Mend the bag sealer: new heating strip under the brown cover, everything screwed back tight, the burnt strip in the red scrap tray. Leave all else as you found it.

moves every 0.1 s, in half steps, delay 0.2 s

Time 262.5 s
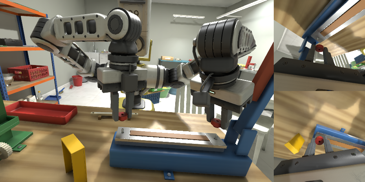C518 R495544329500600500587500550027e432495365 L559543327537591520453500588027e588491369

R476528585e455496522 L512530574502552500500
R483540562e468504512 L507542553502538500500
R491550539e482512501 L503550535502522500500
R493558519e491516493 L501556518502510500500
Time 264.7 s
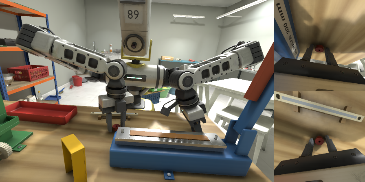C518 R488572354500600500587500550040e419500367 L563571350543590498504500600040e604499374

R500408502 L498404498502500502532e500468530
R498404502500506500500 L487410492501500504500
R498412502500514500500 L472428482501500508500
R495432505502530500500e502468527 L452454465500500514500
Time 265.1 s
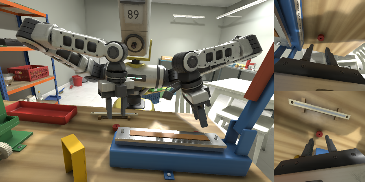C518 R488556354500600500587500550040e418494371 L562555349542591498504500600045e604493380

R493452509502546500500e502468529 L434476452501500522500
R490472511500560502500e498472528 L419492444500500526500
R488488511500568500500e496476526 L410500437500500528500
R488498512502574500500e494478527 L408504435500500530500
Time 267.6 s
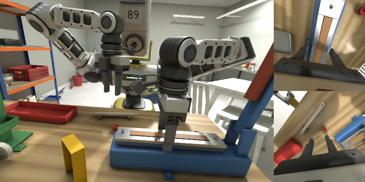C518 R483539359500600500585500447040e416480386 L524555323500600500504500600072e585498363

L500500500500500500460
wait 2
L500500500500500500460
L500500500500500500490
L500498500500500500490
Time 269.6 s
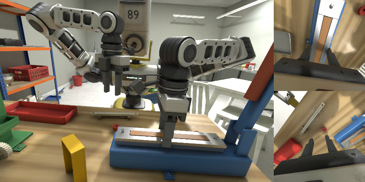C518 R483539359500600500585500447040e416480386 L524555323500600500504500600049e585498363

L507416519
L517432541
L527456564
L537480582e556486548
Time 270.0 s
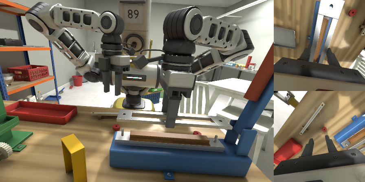C518 R483539359500600500585500447040e416480386 L525540325500600500504500600049e584492366

L543494595e563492553
L551500598e571504556
R505500497500502500496 L561500595e575514559
R525500479500516500500 L573500587e576524561
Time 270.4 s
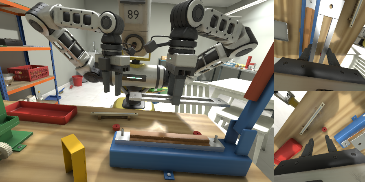C518 R483539359500600500585500447040e416480386 L532534342500600499504501600049e595489376

R550500461500534500500 L584500576e578538565
R568500447500544500500 L594500564e577552567
R575500440500550500500 L600500552e571562567
R578500436500552500500 L595500544
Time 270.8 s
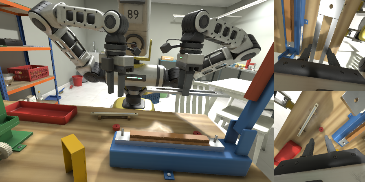C518 R489539355500600500578500437036e422479384 L547534360500600499503501600049e612494389

R580500436500552500500 L584506536
R579500438500552500500 L557520524
R577500438500552500500 L531534512
R578500436500552498500 L512542504
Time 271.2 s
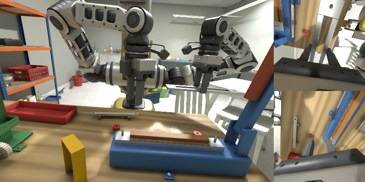C518 R505539342500600500549500413036e443479377 L567535370499600500504500600049e625508402

R575502438500550500500 L504542501
R564502446498542500500 L500526500
R550504459498534500500 L500508500
R528512476498520498500
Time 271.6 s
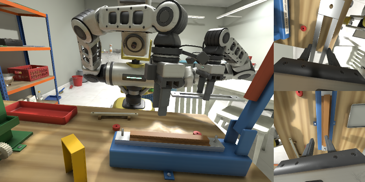C518 R522539329500600501513501401036e465487372 L571543372500600500504500600049e629516405

R512520489
R500514498500500500500
R500504500500500500500
hold
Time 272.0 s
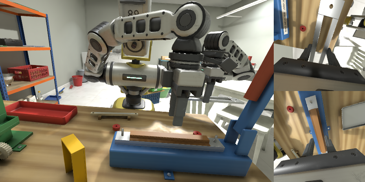C518 R529542323500600500497500400036e475494370 L571544372500600500504500600049e629517405

R500500500
R500502500
R500516500
R500530500e488512486
R498540500e481518479
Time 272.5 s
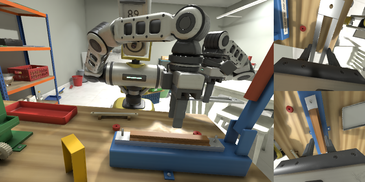C518 R529542323500600500497500400036e474494370 L571544372500600500503500600049e629517405

R498540500
R500536500
R500528500 L500500500
R500516500
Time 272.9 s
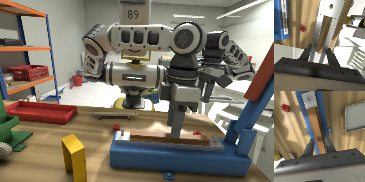C518 R529550323500600500497500400036e471497367 L571544372500600500503500600049e629517405

R500506500
hold
R500500500500498500481
hold
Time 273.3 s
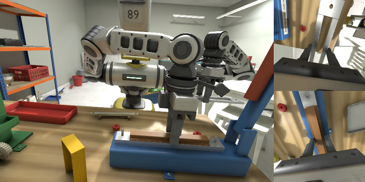C518 R529554323500600500497500400036e471498366 L571544372500600500503500600049e629517405

R500500500500500500500
hold
hold
hold
hold
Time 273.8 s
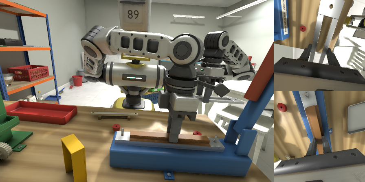C518 R529554323500600500497500400019e471498366 L571544372500600500503500600049e629517405

hold
R500500502
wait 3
R500476502500500500495
R499456506
R497454524
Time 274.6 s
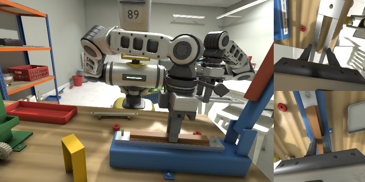C518 R529554323500600500497500400019e471498366 L571544372500600500503500600049e629517405

R496466544
R493482568
R490498585e458448528
R490516583
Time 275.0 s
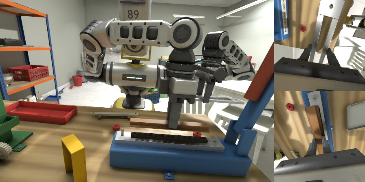C518 R529546328500600500497500400019e468492369 L571544372500600500503500600049e629517405

R493530566
R496542542
R497548524
R499552510500502500500
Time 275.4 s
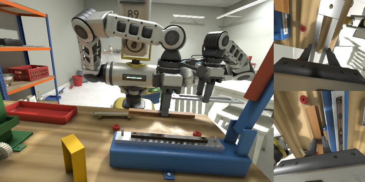C518 R527549344500600500497500400019e461484373 L571544372500600500503500600049e629517405

R500554502
R500554500
R500552498
R500552500e511514491
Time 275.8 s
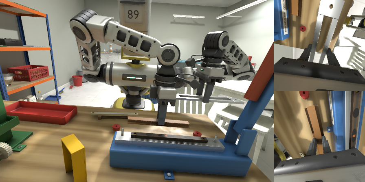C518 R526559348500600500496500400019e461486372 L571544372500600500503500600049e629517405

R502546500
R500528500
R500510500
hold
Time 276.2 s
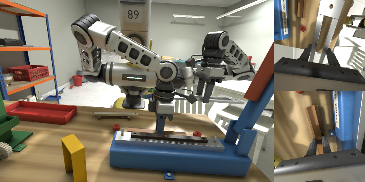C518 R527570347500600500496500400019e463489369 L571544372500600500503500600049e629517405

hold
R500500500500500500517
hold
hold
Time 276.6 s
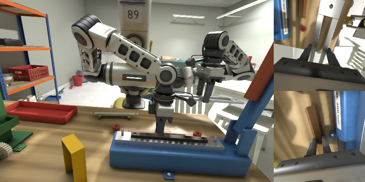C518 R527572347500600500496500400019e463489369 L571544372500600500503500600049e629517405

hold
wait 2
R500474500
R500448500
R498424500
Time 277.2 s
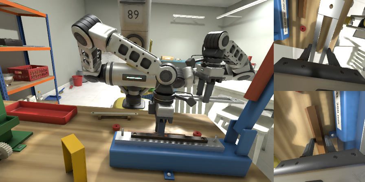C518 R526571348500600500496500400036e463489369 L571544372500600500503500600049e629517405

R498412498
R501412492
R502422482500500500494e506486515
R503442464e516498504
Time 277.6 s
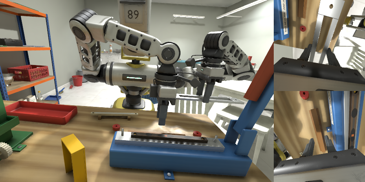C518 R526555347500600500496500400036e460485372 L571544372500600500503500600049e629517405

R505462446e525514491
R508482426
R510496417
R509502422
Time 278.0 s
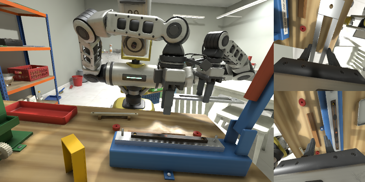C518 R527543338500600500496500400030e463485373 L571544372500600500503500600049e629517405

R506502440
R503500466
hold
hold
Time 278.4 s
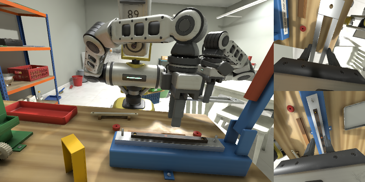C518 R529543324500600500496500400030e472495368 L571544372500600500503500600049e629517405

hold
R500514500500500500500
R500530500
R500540500
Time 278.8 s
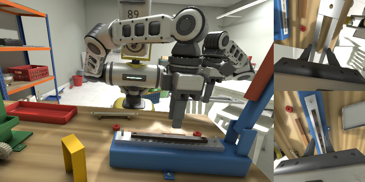C518 R529543323500600500496500400030e473496368 L571544372500600500504500600049e629517405

R500540500
R500536500
R500530500
R500516500
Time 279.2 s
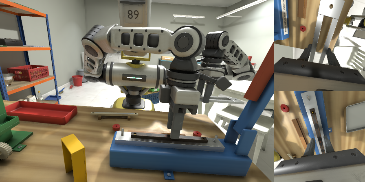C518 R529552323500600500497500400030e471497366 L571544372500600500503500600049e629517405

R500506500
hold
R500500500500500500482
hold
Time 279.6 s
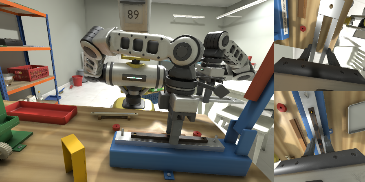C518 R529555323500600500497500400030e470498365 L571544372500600500503500600049e629517405

hold
hold
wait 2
R498478502500500500496
R494456503
